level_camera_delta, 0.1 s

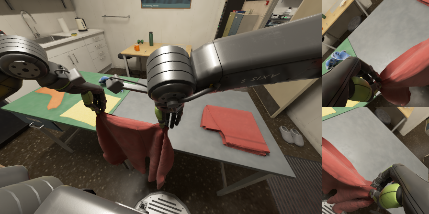R 8 288 213, -3 98 -18, 15 18 97, 0, tips 18 47 121, 21 60 127, 5 53 124, -13 50 122, -27 52 109. L -236 290 282, -6 98 -17, -34 -18 -92, 0, tips 18 -47 121, 23 -59 126, 3 -52 123, -12 -50 122, -28 -52 109. Base. Head 15 44. Camera 1332, 0 69 72, 100 0 0

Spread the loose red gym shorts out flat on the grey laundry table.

R501532505498500500500t503532480i498472487m500491496r500500500l500500500 L501531504498500501500t503469481i497525488m501506496r500500500l500500500
